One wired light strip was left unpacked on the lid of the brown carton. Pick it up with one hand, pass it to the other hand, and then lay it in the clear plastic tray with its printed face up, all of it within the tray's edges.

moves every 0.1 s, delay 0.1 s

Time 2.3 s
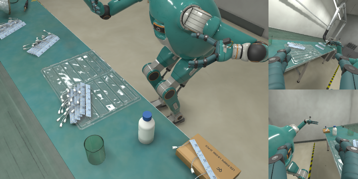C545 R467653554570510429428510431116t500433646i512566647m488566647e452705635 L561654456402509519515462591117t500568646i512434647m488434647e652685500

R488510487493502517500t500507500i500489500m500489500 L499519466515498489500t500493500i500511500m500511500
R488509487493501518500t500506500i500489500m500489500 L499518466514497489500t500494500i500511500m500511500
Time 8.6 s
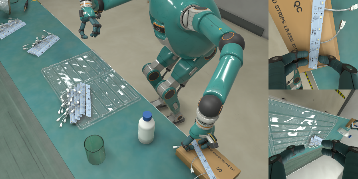C545 R445678517510574433577452458039t500471629i512527631m488527631e443683613 L563709380500600500405500468021t500519629i512481631m488481631e593640447

Lt500498499
hold
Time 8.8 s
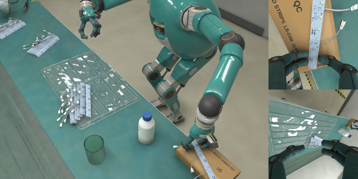C545 R445678517510574433577452458039t500471629i512527631m488527631e443683613 L563709380500600500405500468021t500519629i512481630m488481630e593640447

Lt500498501i500504501m500504501
Lt500497501
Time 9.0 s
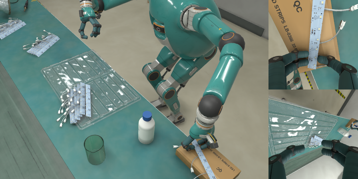C545 R445678517510574433577452458039t500471629i512527631m488527631e443683613 L563709380500600500405500468019t500518628i512482630m488482630e593640447

Lt500501501i500504501m500499501
Lt500501500i500500499m500501500
